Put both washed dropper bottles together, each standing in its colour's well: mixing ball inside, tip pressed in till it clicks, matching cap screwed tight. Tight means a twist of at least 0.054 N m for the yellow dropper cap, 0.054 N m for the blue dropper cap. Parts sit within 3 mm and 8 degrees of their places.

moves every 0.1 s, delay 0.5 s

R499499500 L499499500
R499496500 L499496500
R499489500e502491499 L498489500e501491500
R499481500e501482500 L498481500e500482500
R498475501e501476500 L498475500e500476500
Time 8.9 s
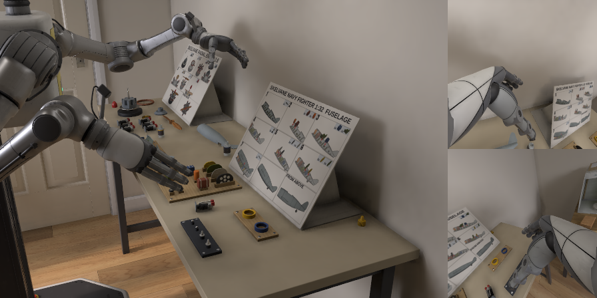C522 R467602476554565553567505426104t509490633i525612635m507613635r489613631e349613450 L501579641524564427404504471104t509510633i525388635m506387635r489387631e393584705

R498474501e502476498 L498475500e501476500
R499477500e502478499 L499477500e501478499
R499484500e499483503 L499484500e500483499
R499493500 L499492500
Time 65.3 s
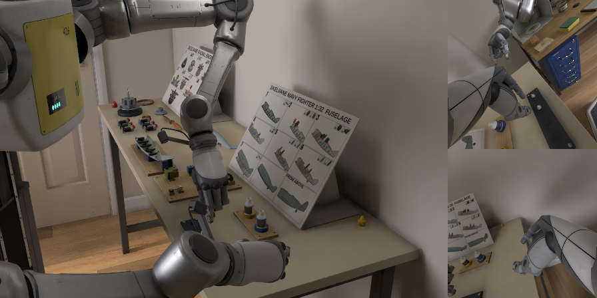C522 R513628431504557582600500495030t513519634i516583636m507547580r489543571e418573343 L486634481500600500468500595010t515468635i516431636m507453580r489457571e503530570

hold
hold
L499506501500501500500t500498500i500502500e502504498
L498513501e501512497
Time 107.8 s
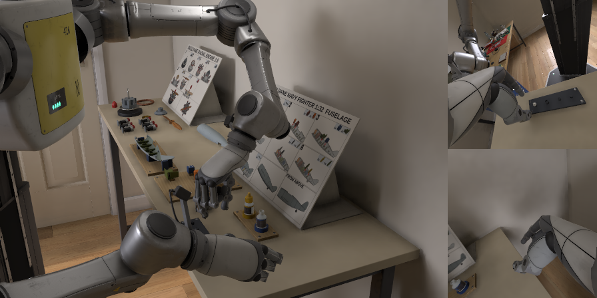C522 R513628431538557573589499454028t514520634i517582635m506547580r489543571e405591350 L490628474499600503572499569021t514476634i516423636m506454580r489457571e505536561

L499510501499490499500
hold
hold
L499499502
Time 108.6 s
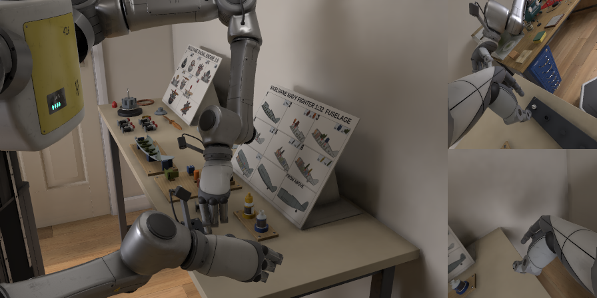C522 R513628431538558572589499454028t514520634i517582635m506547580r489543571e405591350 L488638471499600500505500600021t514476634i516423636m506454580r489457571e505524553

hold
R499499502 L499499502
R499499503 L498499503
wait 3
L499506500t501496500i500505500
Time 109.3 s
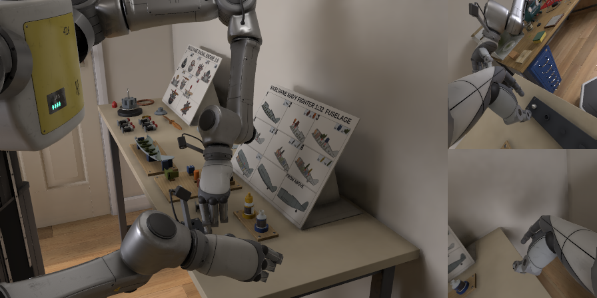C522 R513628431538558572589499454028t514520634i517582635m506547580r489543571e405591350 L488637472500600500505500600021t514476634i516423636m506454580r489457571e505524553

L498512500t501494500i500506500
L497516501i500506500
L497515501t501495500i500507500
L497512501t501496500
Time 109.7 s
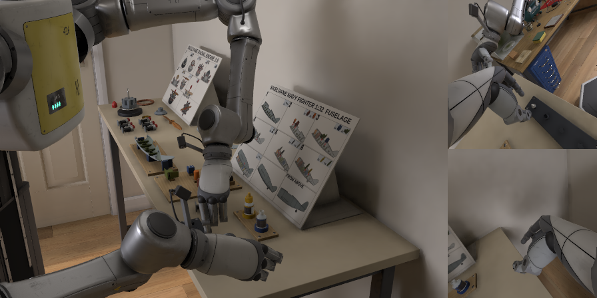C522 R513628432538558572589499454028t514520634i517582635m506547580r489543571e406591350 L488637472500600500505500600021t514476634i516423636m506454580r489457571e505523554

L498508501500499499500t500498499i500504499
L498504501t501491498i502510497m500499498r500500498
Lt500499500i500500499m500499500r500500501
Li499498501r500500501
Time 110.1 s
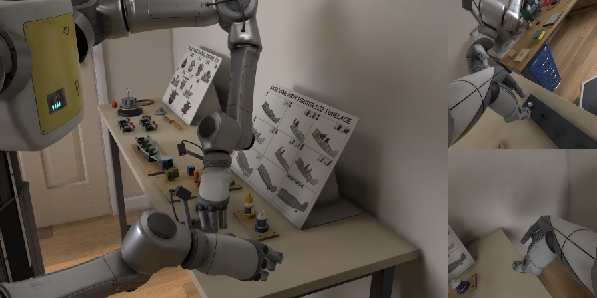C522 R513628431538558572589499454028t514520634i517582635m506547580r489543571e406591350 L488642472499600500505500600014t515471634i516428636m506454580r489457571e505528553

Lr500500501
hold
L498499501
hold
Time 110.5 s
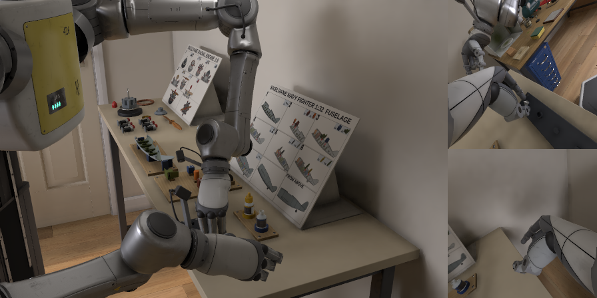C522 R513628431538558572589499454028t514520634i517582635m506547580r489543571e406591350 L487646472500600500504500600003t516464633i518437634m506453579r489457570e505531551

hold
hold
Lt501496500i501505500
Lt501495500i501507500
Lt501495500
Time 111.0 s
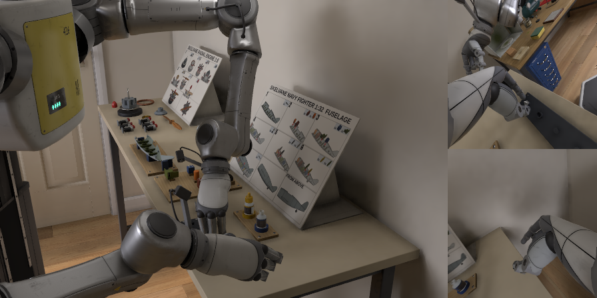C522 R513628432538558572589499454028t514520634i517582635m506547580r489543571e406591350 L487646472500600500504500600008t516466634i516432636m506453580r489457571e505530551

Lt501496500i501507499
Lt501496500i501507499
Li500504500
Lt500497499i500504499r500500499
Lt500496498i500505498m500500497r500500497
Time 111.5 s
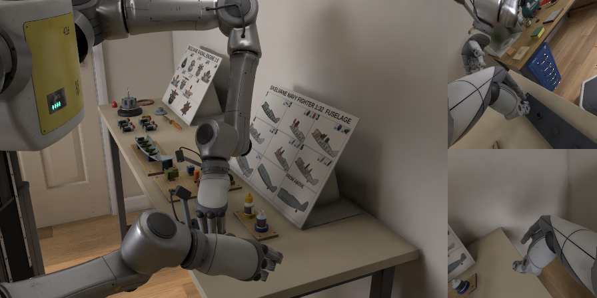C522 R513628431538558572589499454028t514520634i517582635m506547580r489543571e406591350 L487646472500600500504500600002t516463634i517437636m506453580r489457571e505530551

Lt500496498
Lt500496499i501504498m500500497r500500497
Lt500497499m500500497r500500497
L499497501t500497499m500500497r500499497
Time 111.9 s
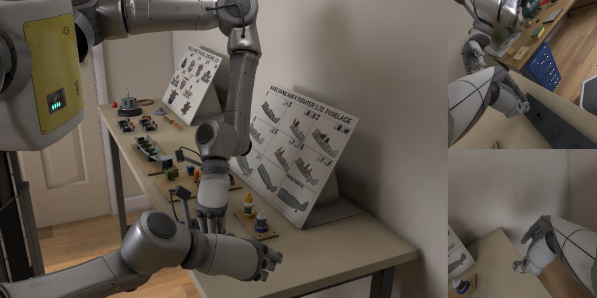C522 R513628431538558572589499454028t514520634i517582635m506547580r489543571e406591350 L487646472500600500504500600000t517461635i517441636m506453580r489457571e505530551

L499493501t500497499m500500497
L500489502
L501485502500498500500
R499501508501501500500 L505485505500495500500
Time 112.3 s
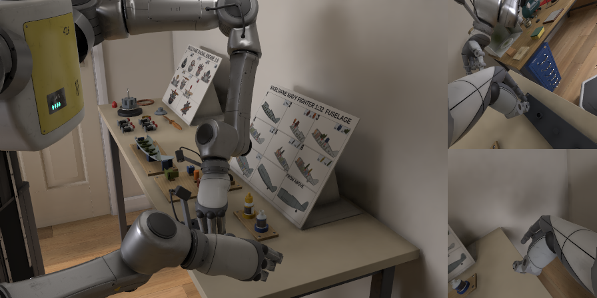C522 R513628431538558572589499454028t514520634i517582635m506547580r489543571e406591350 L487646472500600500504500600000t517460634i517441636m506452577r489457568e505530551

R498505522501504500500 L513489509500493500500
R497510537502506499500e507536529 L521493513500492500500
R497512549502508498500e507546541 L526494516500492500500
R495513555502509498500e506550550 L529491519500492500500
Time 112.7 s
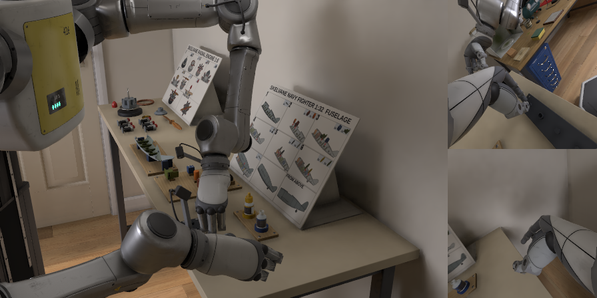C522 R513628431538557573589499454028t514520634i517582635m506547580r489543571e406591350 L487643472500600500504500600000t517460634i518442635m506452574r489456565e505528551

R491512559502508499500e504548556 L531487520500492500500
R489510559502507499500e502542558 L532482520500492500500
R489509556502507499500e500536558 L533477521500492499500
R492509548502507499500e500528553 L531476520500491499500
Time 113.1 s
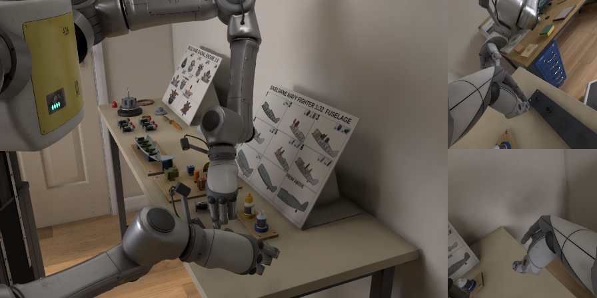C522 R513631442543555571586500449028t514520634i517582635m506547580r489543571e407599356 L494639476500600500493500600000t517460634i518442635m506452574r489456565e505523555

R497509541502507499500e501522548 L528477518500491500500
R502510531501505499500e503514538 L521487513500492500500
R507510521501502499500e507508525 L512502507500493500500
R507507511e508503513 L504509503500495500500
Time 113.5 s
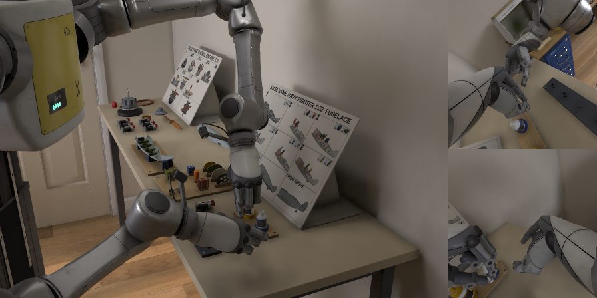C522 R510636466552553567579500439028t514520634i517582635m506547580r489543571e408619378 L508633484500600500482500598000t517460634i518442635m506452574r489456565e503521567

R504503504
R500500500500500500500 L499500499
hold
hold
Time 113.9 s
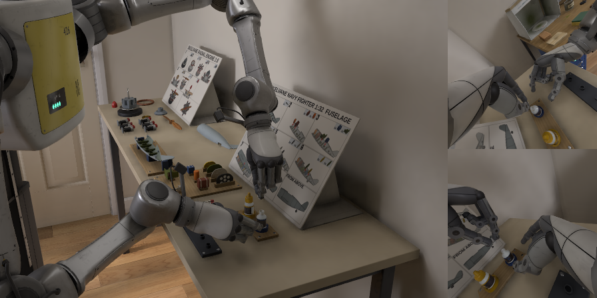C522 R510640481558551564574500433028t514520634i517582635m506547580r489543571e408629398 L518626491500600500470500595000t517460634i518442635m506452574r489456565e499515575

hold
hold
hold
hold
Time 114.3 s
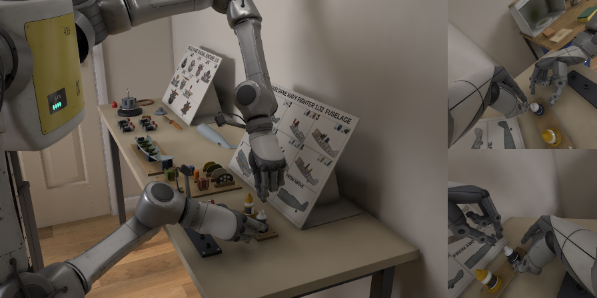C522 R512642483558550564574500432028t514520634i517582635m506547580r489543571e410630402 L519628491500600500467500594000t517460634i518442635m506452574r489456565e500517575

R499499498 L498499499
hold
L499499499
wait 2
R503502505 L498504499
R508504509 L497508498500499499500
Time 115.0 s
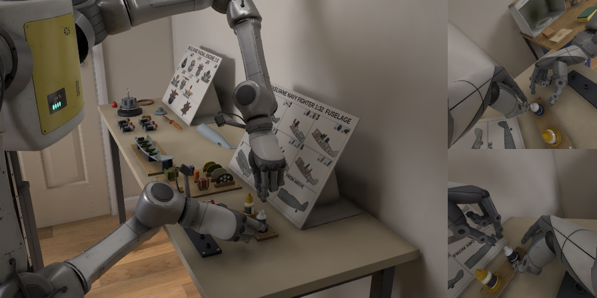C522 R512642483558550564574500432028t514520634i517582635m506547580r489543571e409630402 L519628491500600500467500594000t517460634i518442635m506452574r489456565e500516574

R510506512 L497509499
R510506511 L498507499
R509505510e511500510 L499505500
R506503507e510499507 Lt500496499
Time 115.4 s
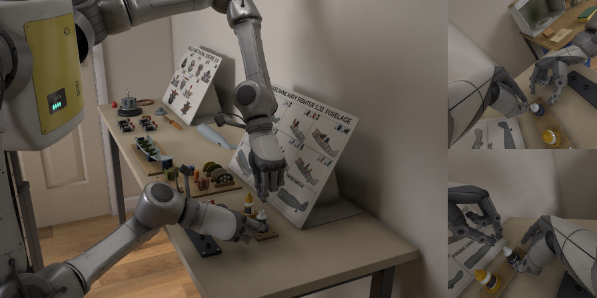C522 R512642483558550564574500432028t514520634i517582635m506547580r489543571e409629401 L519628491500600500467500594000t517460634i518442635m506452574r489456565e500516574

R502501504e506500504 L499500500
Re503500502
hold
hold
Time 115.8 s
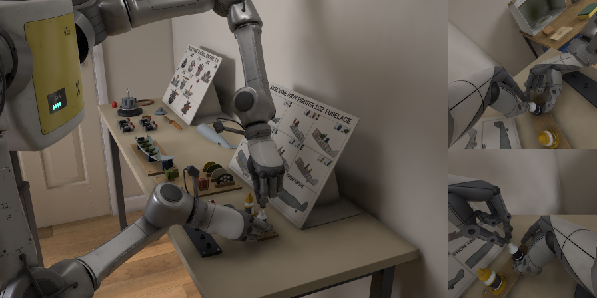C522 R517645488558550564574500432028t514520634i517582635m506547580r489543571e412630406 L519632490500600500466500594000t517460634i518442635m506452574r489456565e501519573

Rt500502500i499499500
Rt501505500i500495500
Ri500495500
Rt501505500i500495500
Rt501504500i500495500
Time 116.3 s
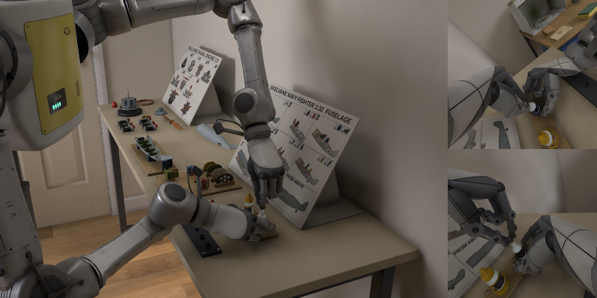C522 R518646489558550564574500432028t514520634i517582635m506547580r489543571e415630408 L519633490500600500466500594000t517460634i518442635m506452574r489456565e501519573

Rt501504500i500495500
Rt501504500i500495500
Rt501504500i500495500
Rt501504500i500495500
Rt501504500i500495500
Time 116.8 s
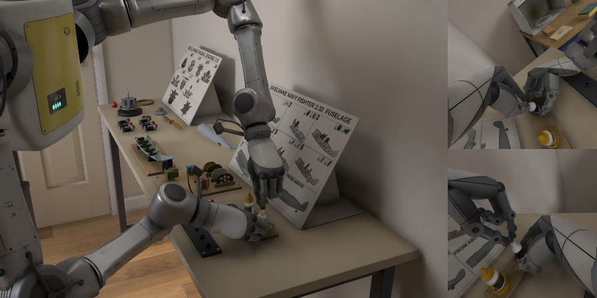C522 R518646489558550564574500432021t514525634i517577635m506547580r489543571e415630408 L519633490500600500466500594000t517460634i518442635m506452574r489456565e501519573

Rt501504500i500494500
Rt500501500i500498500
R500500500t501509497i501491497m500500499r500500499
R500501500t501517495i502484494m500500497r500500497
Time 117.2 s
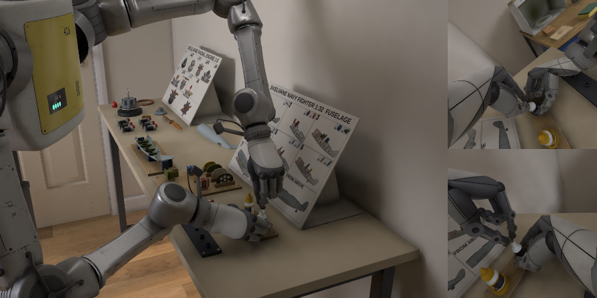C522 R518646489558550564574500432013t515530634i517571636m506547580r489543571e415630408 L519633490500600500466500594000t517460634i518442635m506452574r489456565e501519573

Rt502523492i503479492
R499500499t502522493i503481493m500500496r500500497
Rt502522493i503480493m500500497r500500497
R499501499t502522493m500500497r500500497
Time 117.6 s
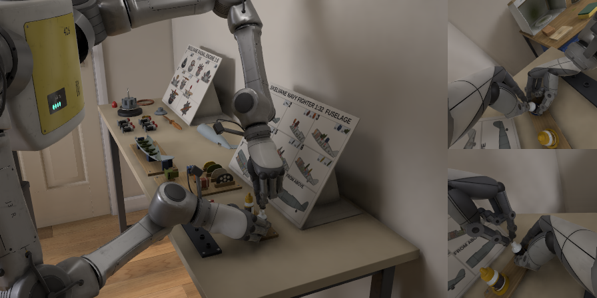C522 R518646489558550564574500432011t515531635i517568636m506547580r489543571e415630408 L519633490500600500466500594000t517460634i518442635m506452574r489456565e501519573

Rt502522493m500500497r500500497
Rt502522493m500500497r500501497
Rt502522493m500500497r500501497
Rt502522493m500500497r500501497
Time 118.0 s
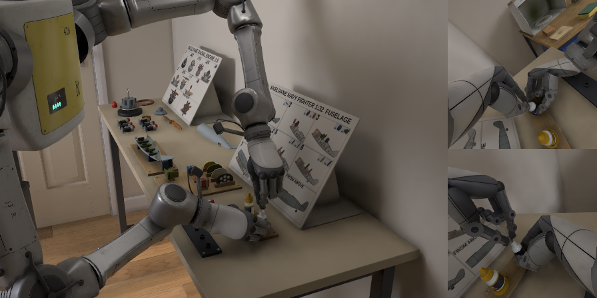C522 R518646489558550564574500433008t516532634i517566635m507547576r489544568e415630408 L519633490500600500466500594000t517460634i518442635m506452574r489456565e501519573

Rt502522493m500500497r500501497
Rt502522493m500500497
Rt502522493m500501498r500501499
Rt502522493m500501498r500501499
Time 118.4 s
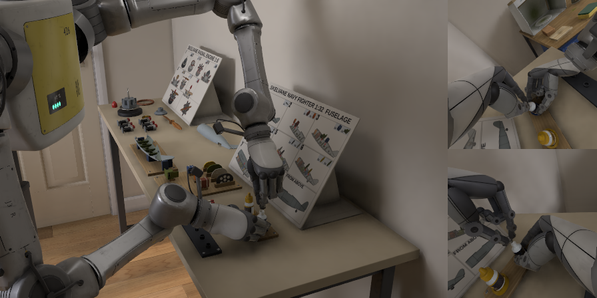C522 R518646489558550564574500433008t516532634i517566635m507547573r489544564e415630408 L519633490500600500466500594000t517460634i518442635m506452574r489456565e501519573

Rt502522493 L499500499
Rt502522493 L500501498
Rt502522493 L500502498
Rt501522493 L499502499
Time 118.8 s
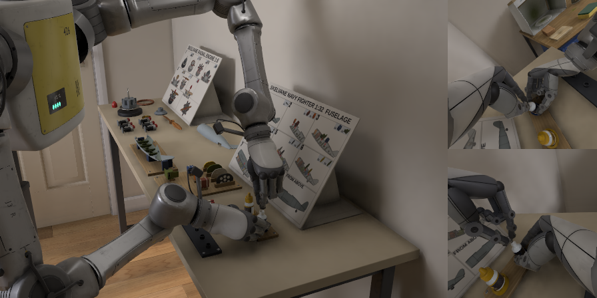C522 R518646489558550564574500433008t516532634i517566635m507547569r489545561e415630408 L519633490500600500466500594000t517460634i518442635m506452574r489456565e501520573

Rt501522493 L499502500
Rt501522493 L499502500
Rt501522493 L499502500
Rt501522493 L499503500
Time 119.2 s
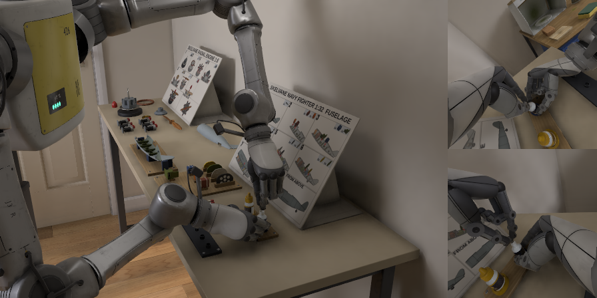C522 R518646489558550564574500433009t516532634i517566635m507548568r489546560e415630408 L519633490500600500466500594000t517460634i518442635m506452574r489456565e501520573

Rt501522493 L499504500
Rt501522493 L499504500
Rt501522493 L499505500
Rt501522493 L499506500
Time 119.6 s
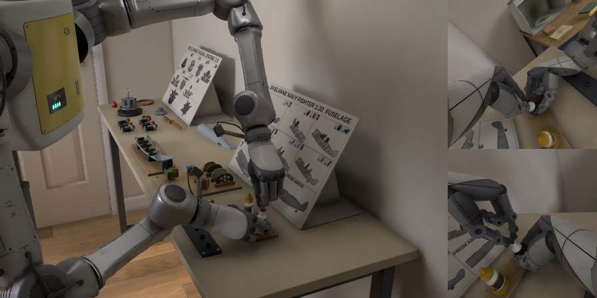C522 R518646489558550564574500433009t516532634i517566635m507548568r489546560e415630408 L519634490501600500466500594000t517460634i518442635m506452574r489456565e501521572

Rt501522493
Rt501522493
Rt501522493 L499501500
Rt501522493 L498500500
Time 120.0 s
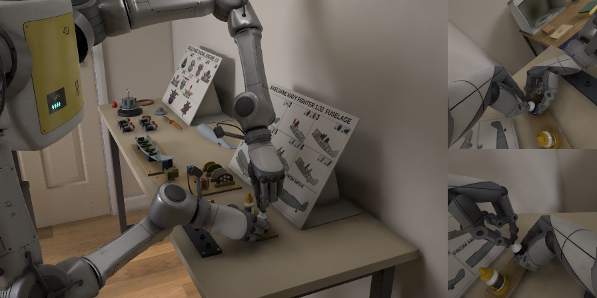C522 R518646489558550564574500432009t516532634i517566635m507548568r489546560e415630408 L519635490501600500466500594000t517460634i518442635m506452574r489456565e501522572

Rt501522493
Rt501521493 L499500500
Rt501521493
Rt501522493
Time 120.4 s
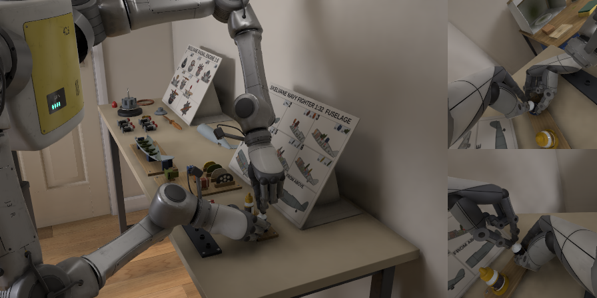C522 R518646489558550564574500433009t516532634i517566635m507548568r489546560e415630408 L519636490501600500466500594000t517460634i518442635m506452574r489456565e501523572

Rt501522493 Lt501497499i500502499
Rt501522493 Lt500499500i500501500
Rt501522493 Lt500501500i500499500
Rt501522493 L499500499
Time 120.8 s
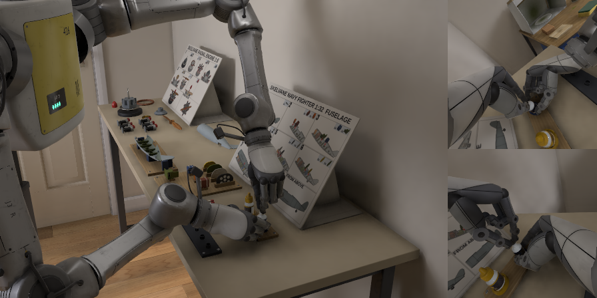C522 R518646489558550564574500433009t516532634i517566635m507548568r489546560e415630408 L519636490501600500466500594000t517460634i518442635m506452574r489456565e501522572

Rt501522493 Lt500501500i500499500
Rt501522493 Lt500501500i500498500
R499501500t501522493 Lt499503500i499496500
Rt501522493 Lt499508500i499489500m500500502r500500502
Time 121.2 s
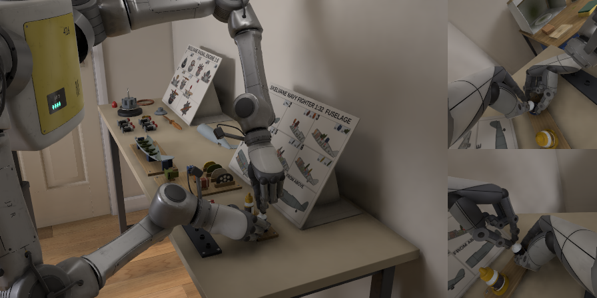C522 R518646489558550564574500433009t516532634i517566635m507548568r489546560e415630408 L519636490501600500466500594000t517461634i518442635m506452574r489456565e501522573

Rt501522493 Lt498513500i498486500r500501504
Rt501522493 L499499500t498513500i499486500m500500502r500501504
Rt500522493 Lm500500502r500501503
Rt500522493 Lt500503500m500500502r500500502
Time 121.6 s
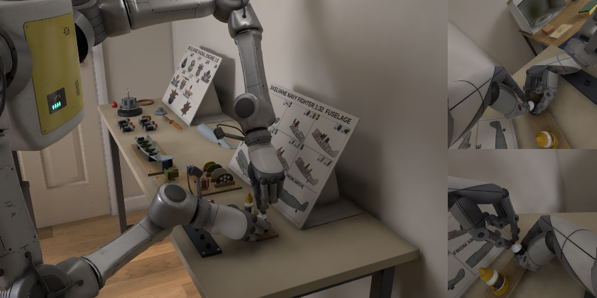C522 R518646489558550564574500433009t516532634i517566635m507548568r489546560e415630408 L519636490501600500466500594000t517462634i518441635m506452574r489456565e501522572

Rt500522493 Lm500500502
Rt500522493 Lt500499500m500500502
Rt500522493 Lm500500502r500500501
Rt500522493 Lm500500502
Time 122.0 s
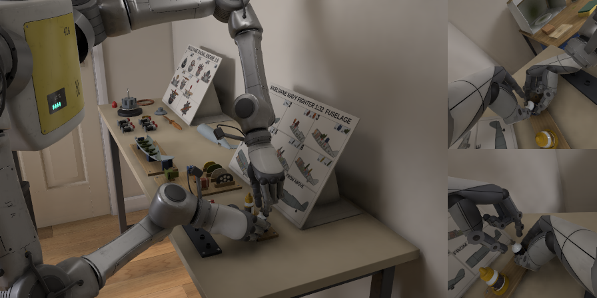C522 R518646489558550564574500432009t516532634i517566635m507548568r489546560e415630408 L519636490500600500466500594019t514475634i517426635m507452576r489457569e501523572

Rt500522493
Rt500522493
Rt500522493 L499497500m500500501
Rt500522493 L499486500
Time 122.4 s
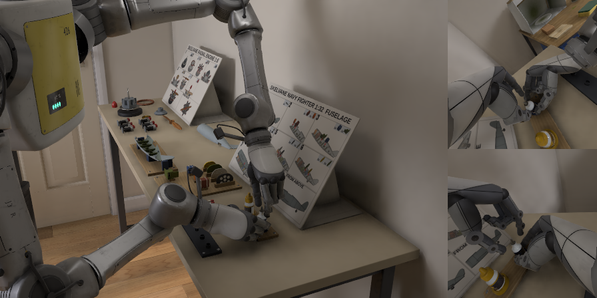C522 R518646489558550564574500432009t516532634i517566635m507548568r489546560e415630408 L519636490500600500466500594022t514476634i517423635m507453578r489457571e501522572

Rt500522493 L498473503
Rt500521493 L496465514500497500500
Rt500521493 L493465528500494500500
Rt500522493 L488475542500491501500
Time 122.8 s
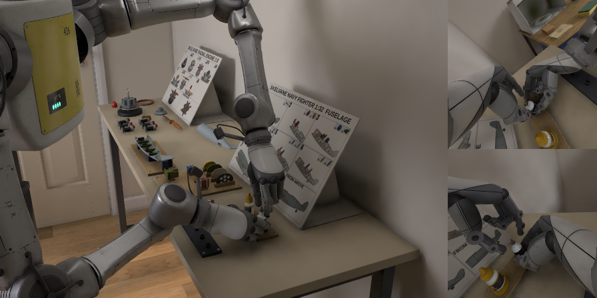C522 R518646489558550564574500432009t516532634i517566635m507548568r489546560e415630408 L519636490500600500466500594022t514476634i517423635m507453579r489457571e501522572

Rt500522493 L485486551500490501500
Rt500522493 L484495555500489501500
Rt500522493 L482499556500489500500e474491540
Rt500522493 L481501556501489500500e471496542
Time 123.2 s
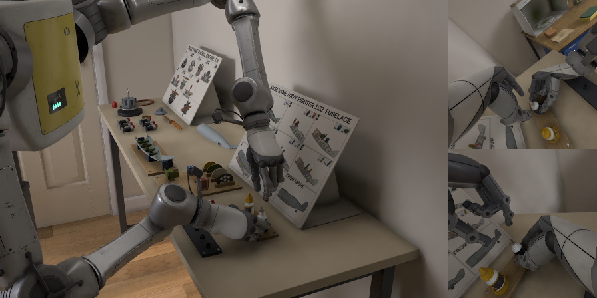C522 R518646489558550564574500433009t516532634i517566635m507548568r489546560e414630408 L518626492501600500465500594021t514476634i517423635m507453580r489457571e499514575

Rt500522493 L481502555501489501500e463506551
Rt500521493 L480503555501489501500e455514556
Rt500521493 L479504555500489500500e450515553
R499502499t500522493 L479504554500489500500e447513547
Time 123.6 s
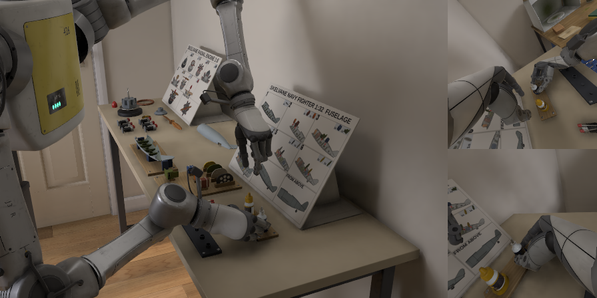C522 R518646489558550564574500433009t516533634i517566635m507548568r489546560e415630408 L512619515500600499450501587021t514476634i517423635m507453580r489457571e489504591

Rt500521493 L479505553501489500500e444511542
R499501499t500521493 L479505552501489501500e441512536
Rt500521493 L480505553500488500500e438512531
Rt499521493 L480506554500488500500e438511525
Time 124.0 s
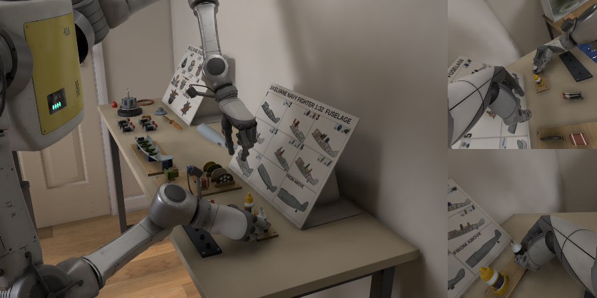C522 R518646489558550564574500433009t516533634i517566635m507548568r489546560e415630408 L504620539500600499437500578021t514476634i517423635m507453580r489457571e473506612

R499502499t499521493 L481506554500487500500e443507518
Rt499521493 L483507552500487500500e453503511
Rt499521493 L486507550500486500500
Rt499521493 L490508546501487501500
